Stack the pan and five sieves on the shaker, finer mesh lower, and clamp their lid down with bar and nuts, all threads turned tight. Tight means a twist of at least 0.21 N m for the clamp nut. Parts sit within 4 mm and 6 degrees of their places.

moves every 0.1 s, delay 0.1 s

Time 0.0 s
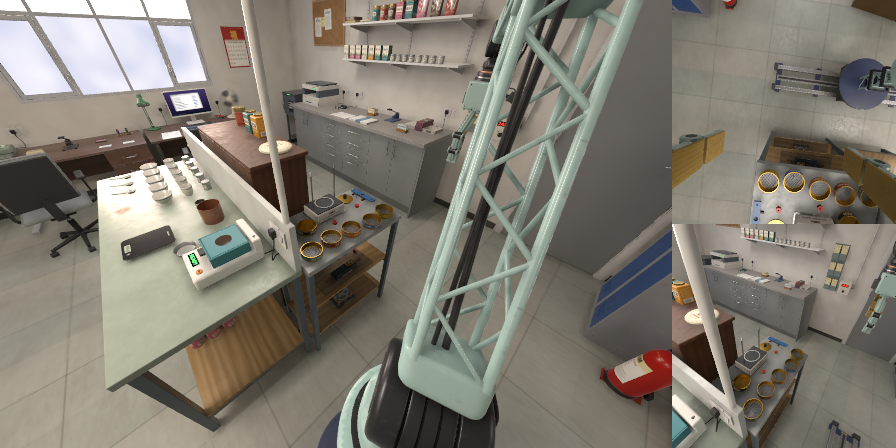C539 R619584452500600500423500436176e569467349

hold
B500497503
B500490512
B500481525
B500471537
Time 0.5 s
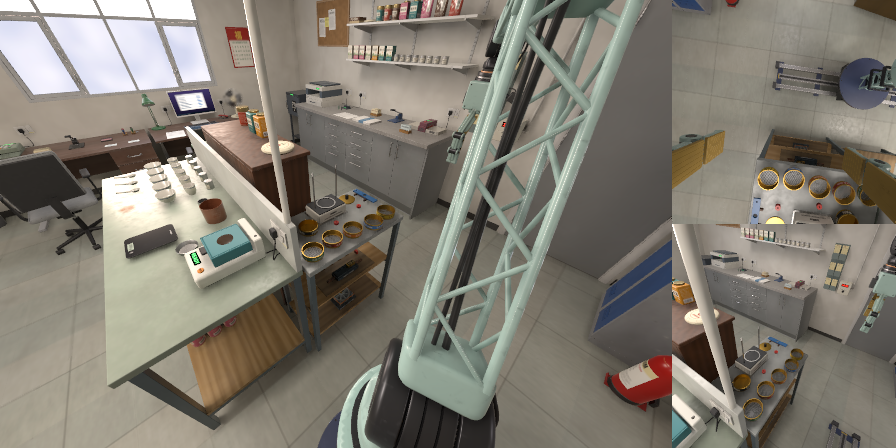C539 R619584452500600501423500436176e569467348

B499461548
B496453557
B494447564
B492443570
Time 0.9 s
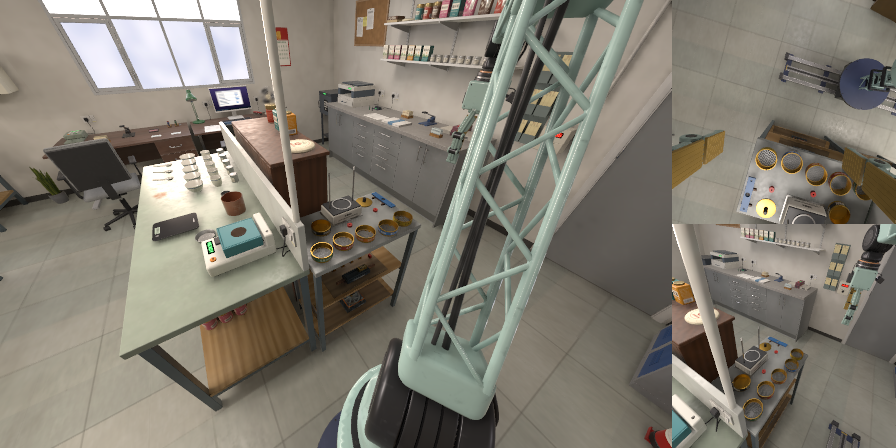C539 R619584452500600500423500436176e568467347

B488440574
B484439576
B480440575
B477443573
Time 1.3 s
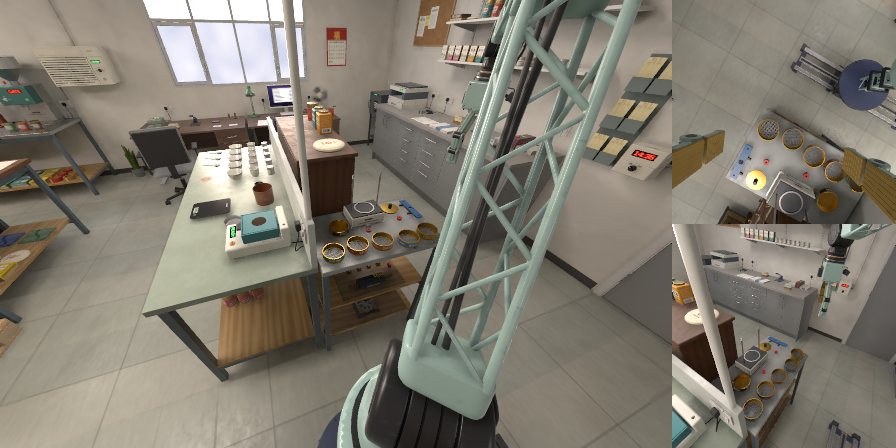C539 R619584452501600499423500436176e568467348

B476449569
B477455563
B478463554
B480471544
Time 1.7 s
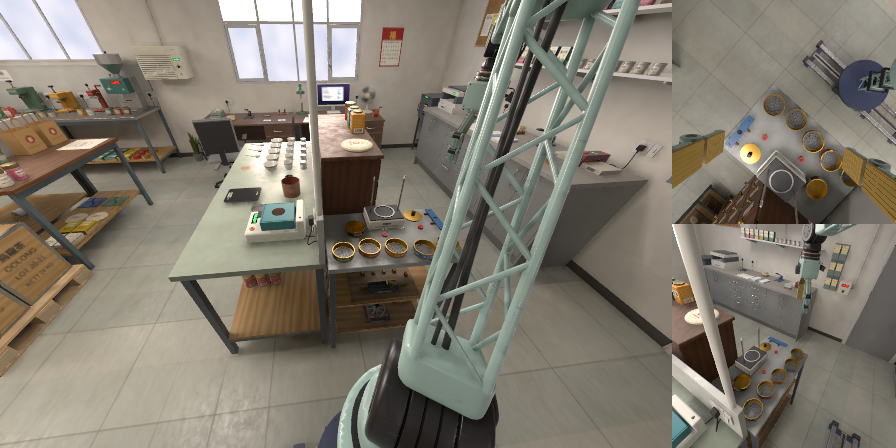C539 R619584452501600499423500436176e568467349

B484478534
B489486522
B495494510
hold
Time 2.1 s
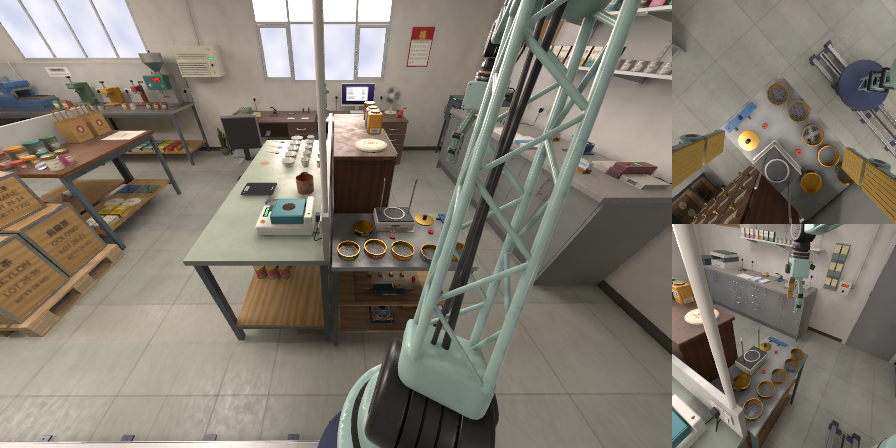C539 R619584452500600499423500436176e569467350

hold
hold
hold
hold
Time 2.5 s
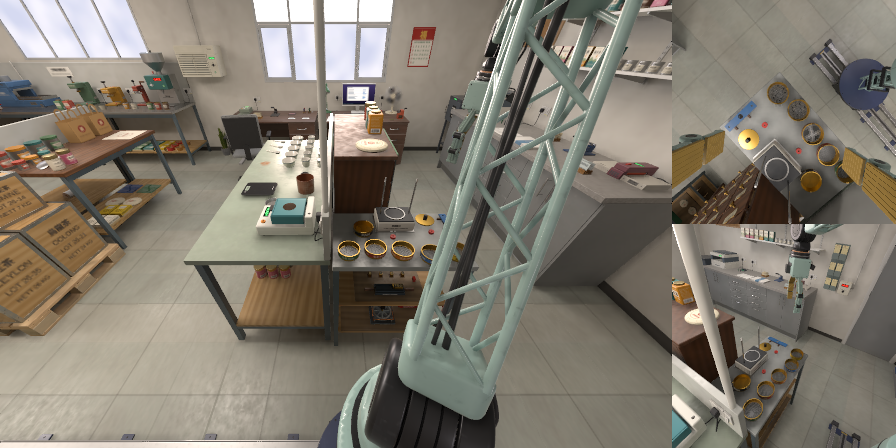C539 R619584452500600500423500436176e569467349

R492508501
R483517502
R474527503500498500500
R468532504500496500500
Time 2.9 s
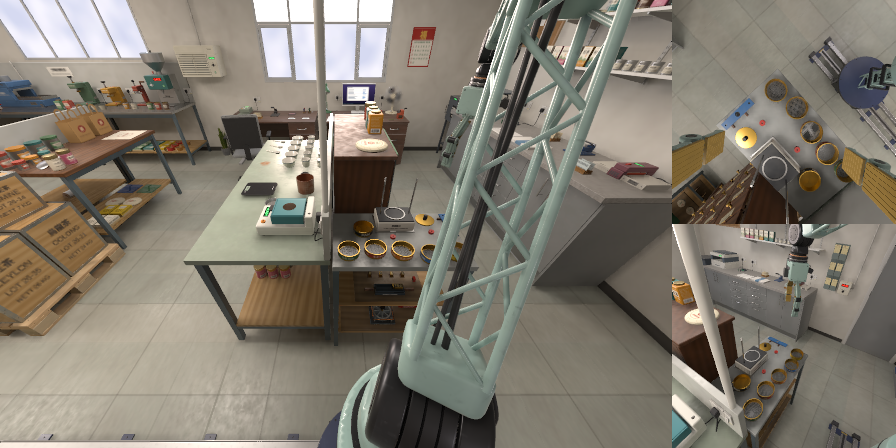C539 R612591452500600500424500435176e567467351

R464536504500495500500
R463536505501495500500
R464536504501495500500
R464536504500495501492
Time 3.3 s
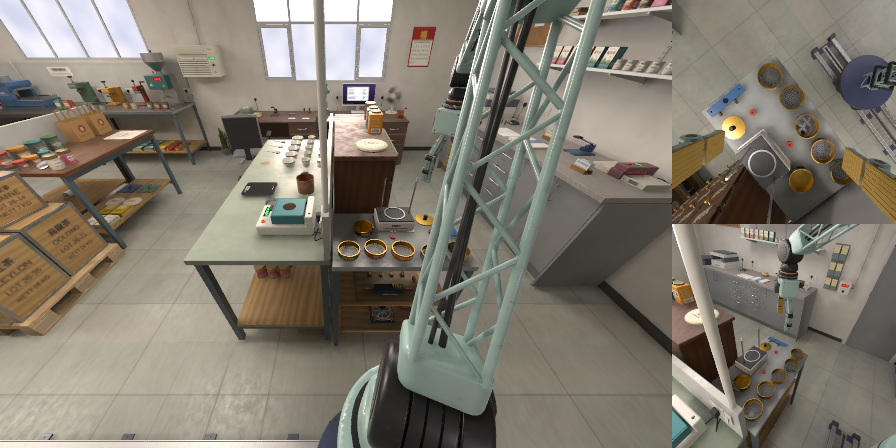C539 R596607454501600500429501429176e561468356

R463537505500495501500
R464537505501495501483
R463536505501495501500
R464536506501495501490
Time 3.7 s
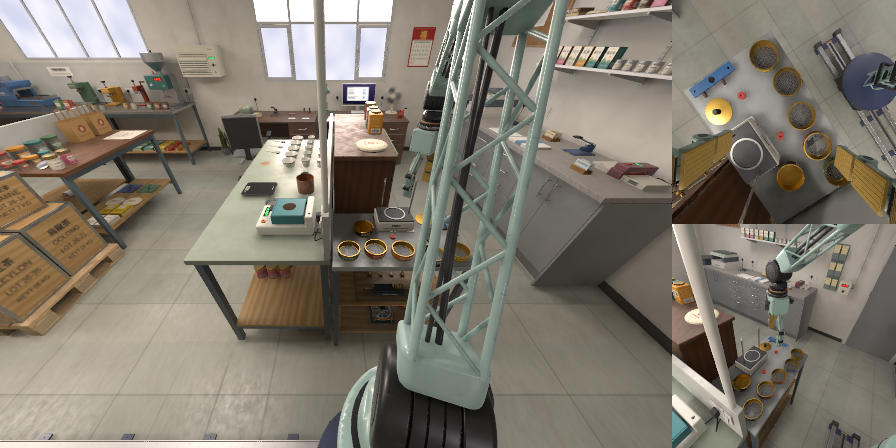C539 R582622456501600500434500425159e556471361

R464537506500495501500
R464536505500495501489
R464536507501495501500
R464537507501495501495
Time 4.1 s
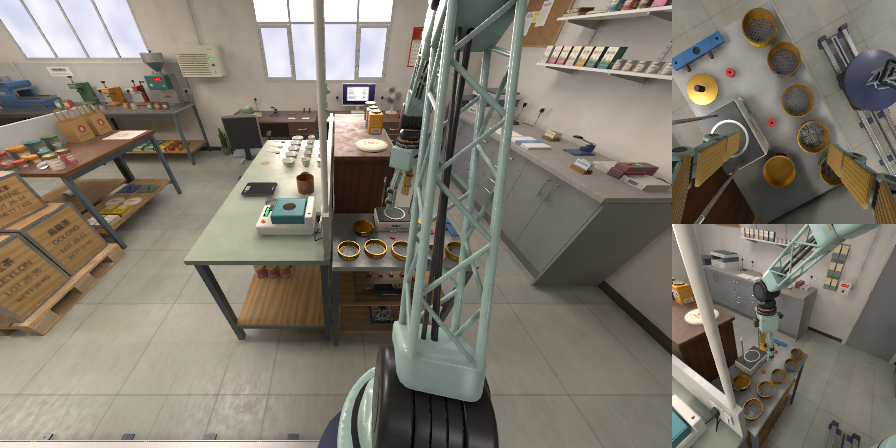C539 R564640459501600499441500419139e548478372

R464537507501495501500
R464536509501495501500
R464535510501496501500
R465535512501496501500
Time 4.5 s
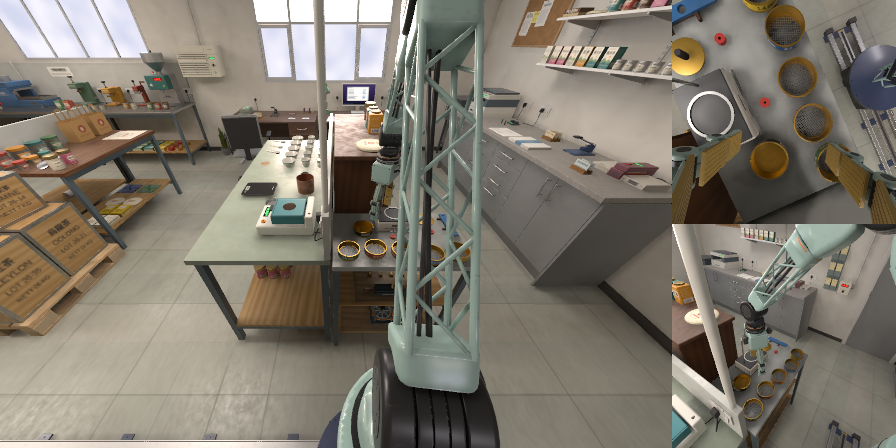C539 R548656463501600499447500415135e540486383

R469532515501495501500
R474527518501496502500
R484519524501497502500
R494515529501497501500
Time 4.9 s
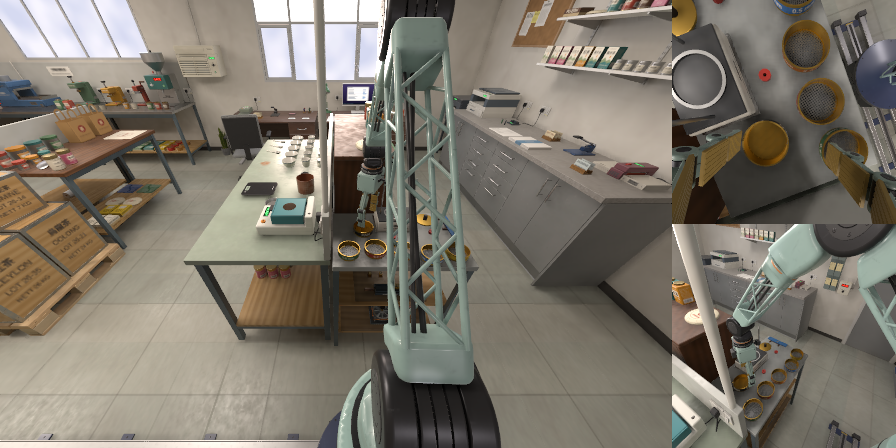C539 R537668470501600499452499412135e535494390

R499522526501496501500
R500532520502496501500
R501531511502497501500
R501522504
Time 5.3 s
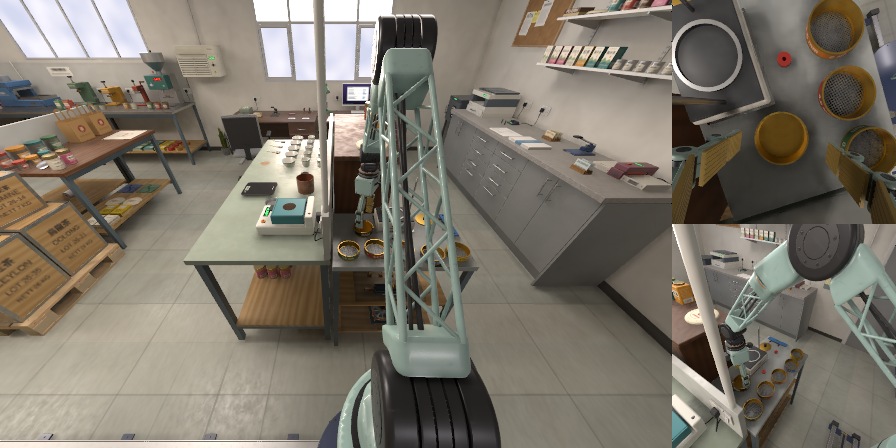C539 R536680480500600499457499410135e534508402

R501511501
hold
R500500500
hold
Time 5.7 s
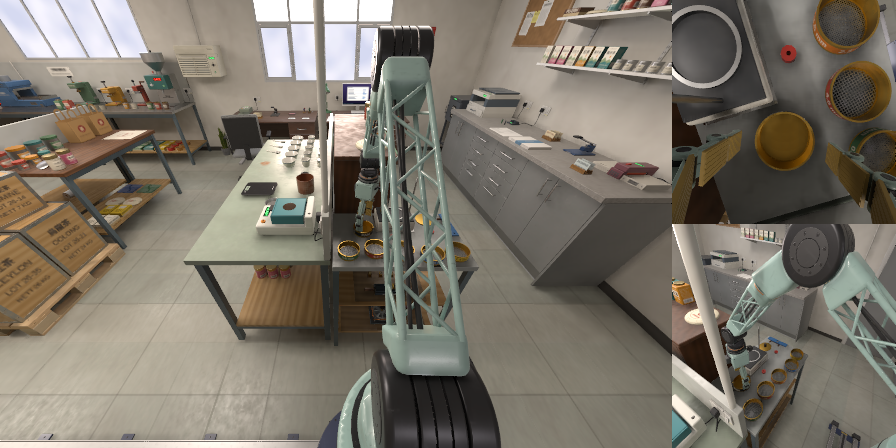C539 R536683481500600500457500409135e534510403

R500502500
R500510499
R500519499500499500500
R500522499
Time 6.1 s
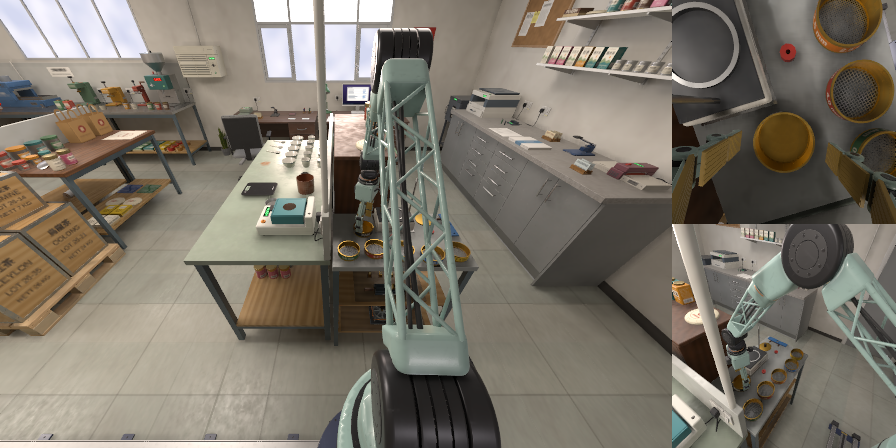C539 R536688480500600500458500409135e534512405

R500517499
R500509500
hold
hold
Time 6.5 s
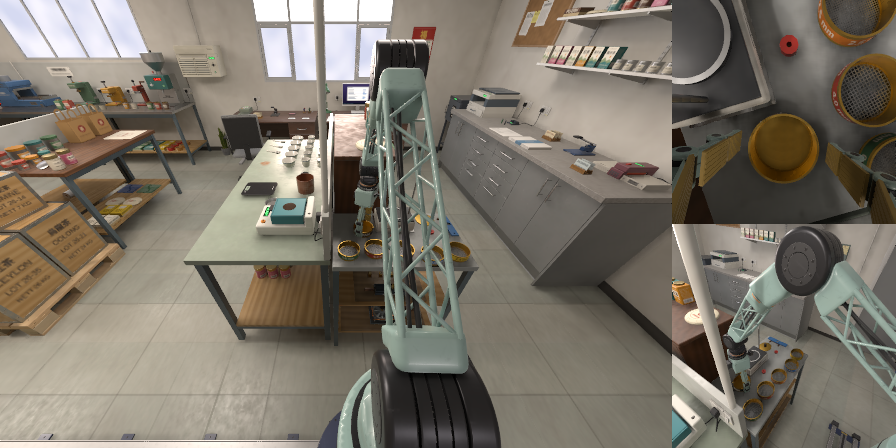C539 R536692480500600500458500409135e535515407

R500500500500500500460
R500500500500500500460
R500500500500500500460
R500500500500500500464
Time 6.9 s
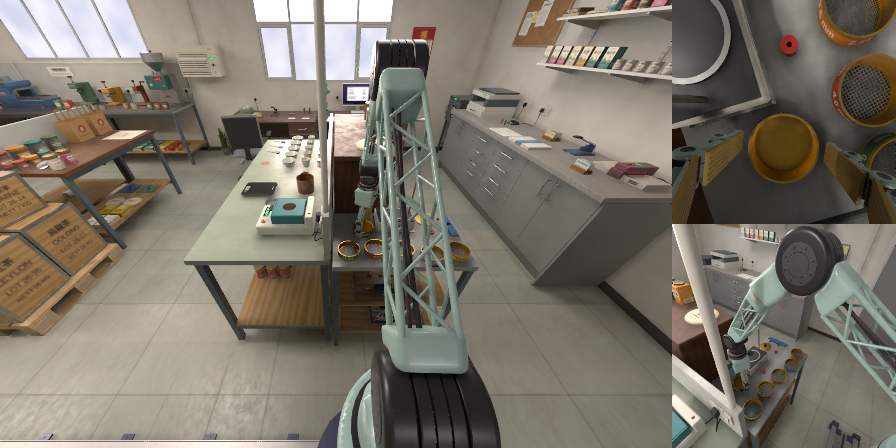C539 R536692480500600500458500409117e535515407

hold
hold
hold
hold
R500489500
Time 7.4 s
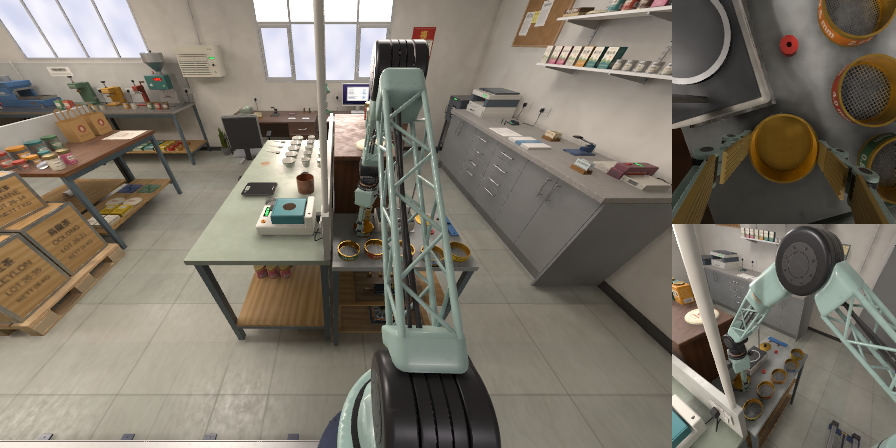C539 R536692480500600500458500409104e535515407

R501477499500499500500
R504463498500493500500
R507456497500487500500
R513456494499485500500
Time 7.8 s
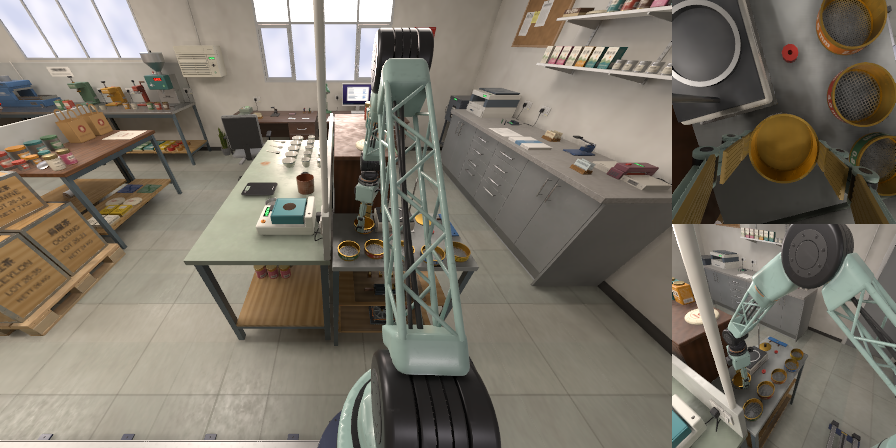C539 R537683480500600501463501407104e535509402

R519461491499485500500
R526472489499486500500
R530480486499487500500
R536490484499486499500
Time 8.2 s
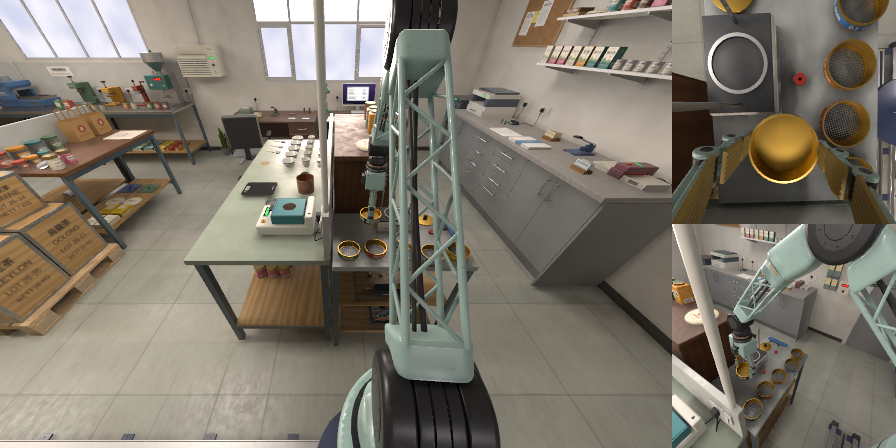C539 R545666476500600501485501401104e540497393

R542498483499485499500
R543504487499486499500
R540506493499487499500
R535507504499487499500
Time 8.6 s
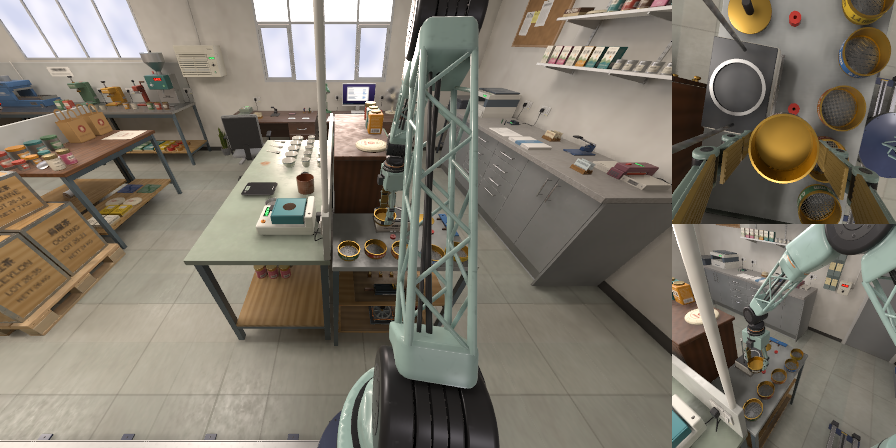C539 R564665469499600500510500400104e552495389

R532506517500487499500
R526505532500485499500
R519504542501484499500
R512503547501485498500
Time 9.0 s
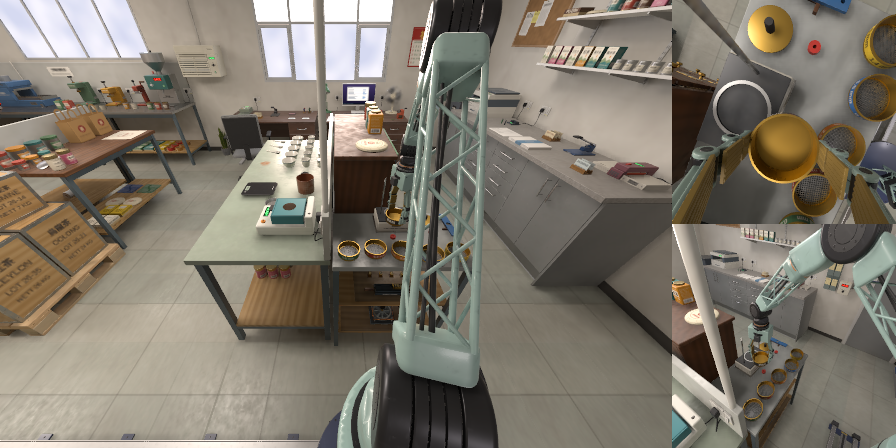C539 R577667479499600498532499405104e559505396

R507501546502486499500
R502500536503489499500
R500500524503494499500
R498500512
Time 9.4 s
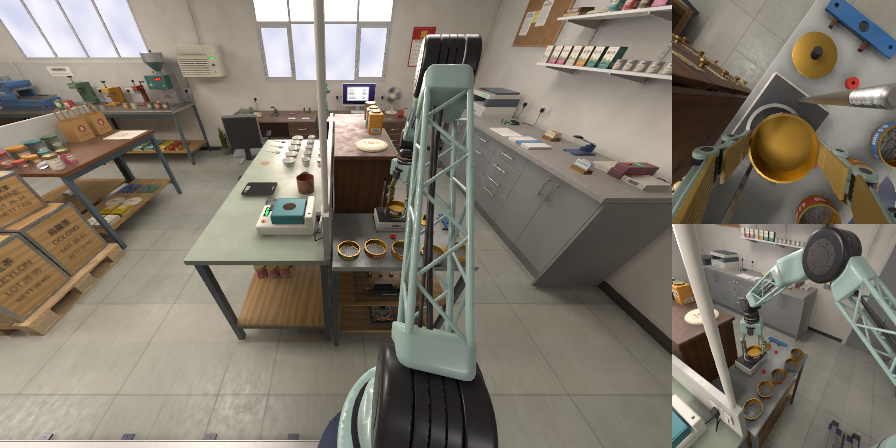C539 R580668494500600497548498412104e560514403

R499500504502500500500
R499500500
hold
hold
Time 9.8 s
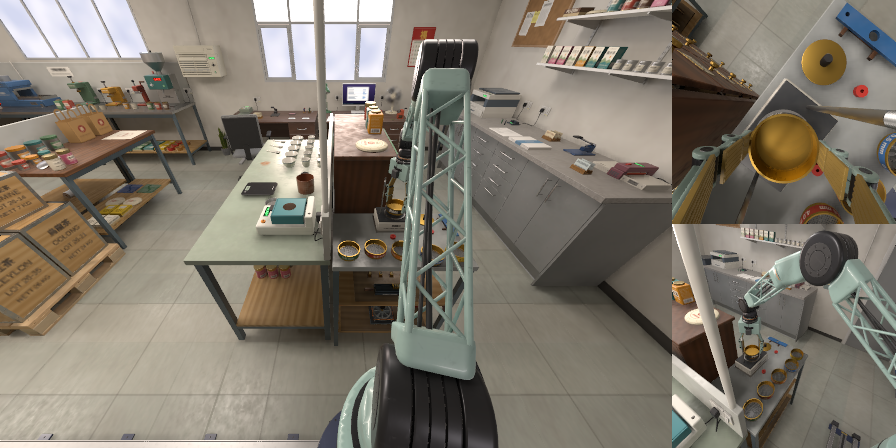C539 R580668498500600500550500413104e560515404

hold
R500506500
R500512501
R500513501
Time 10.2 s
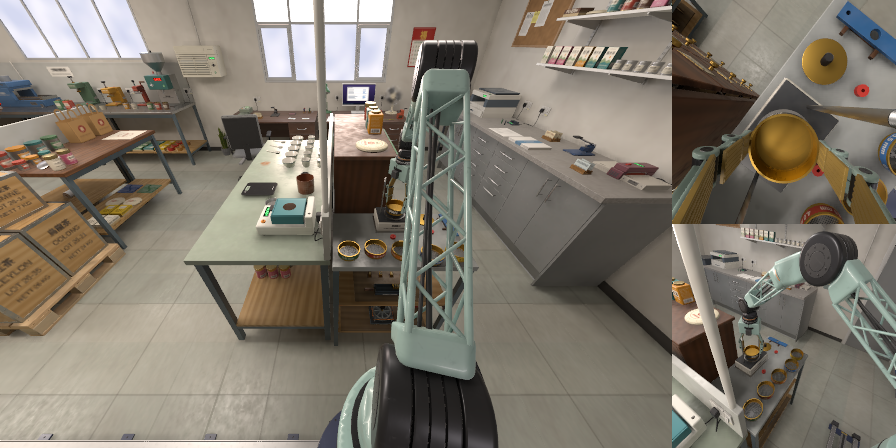C539 R580671498500600500550500413104e560516405

R499508500
R499506499
R500506500
R501504500
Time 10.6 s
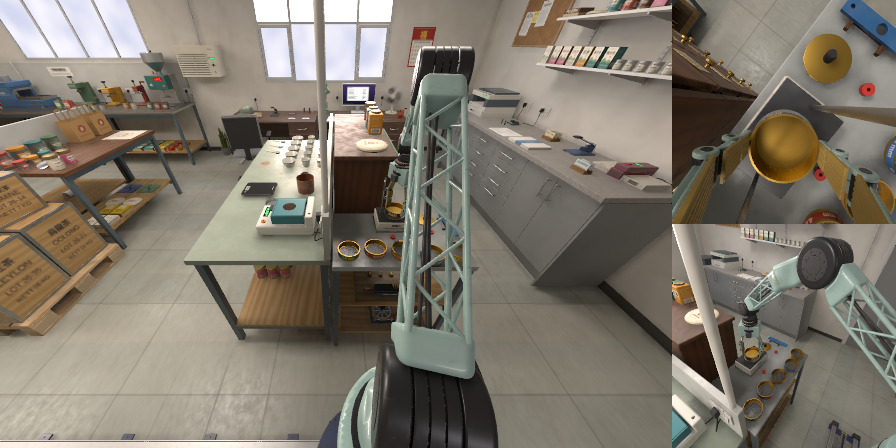C539 R580675498500600500550500413104e560518406

hold
R500500500
hold
R500500500500499500520
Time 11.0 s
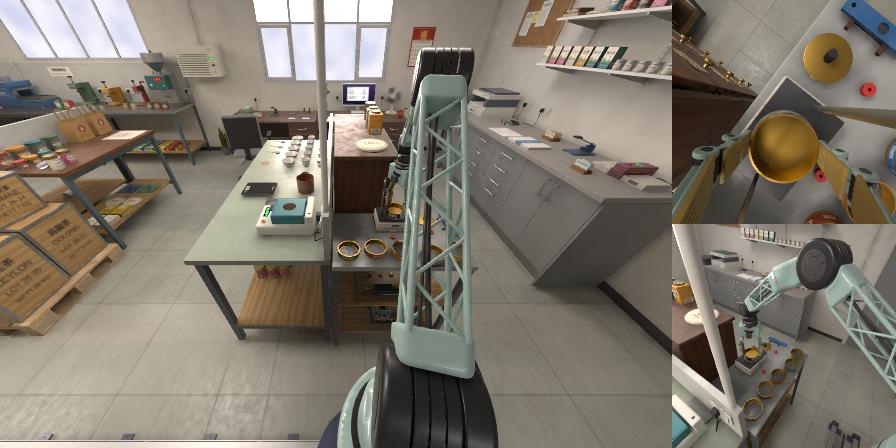C539 R580675498500600500550500413104e560518406

R500500500
hold
hold
hold
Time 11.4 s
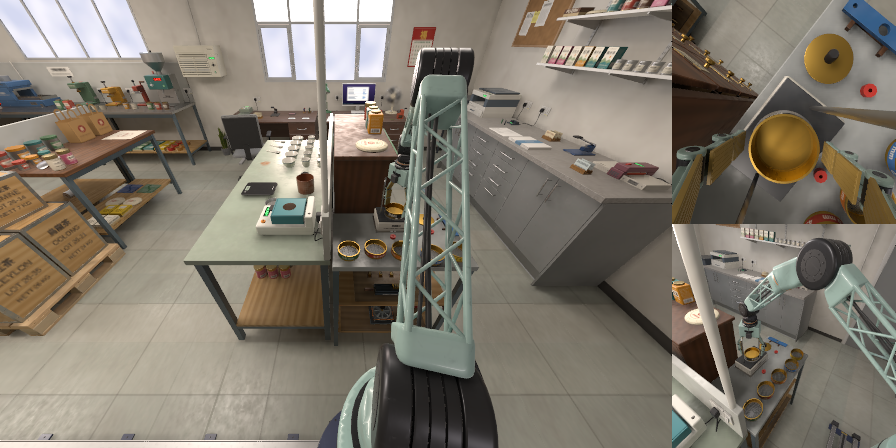C539 R580675498500600500550500414124e560519406

hold
R500498500
R500488498
R502477495
R506469488500501500500
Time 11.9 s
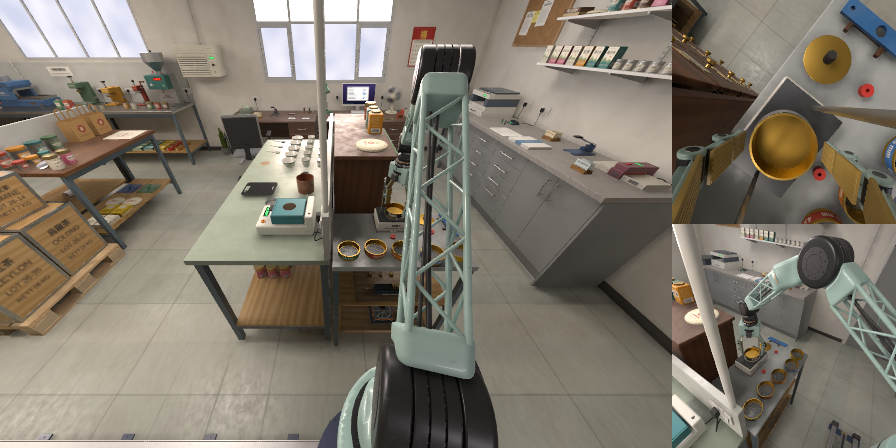C539 R581669497500600500550500414124e560515404

R511469479
R516475469500502500500
R521484461499502500503
R524495455
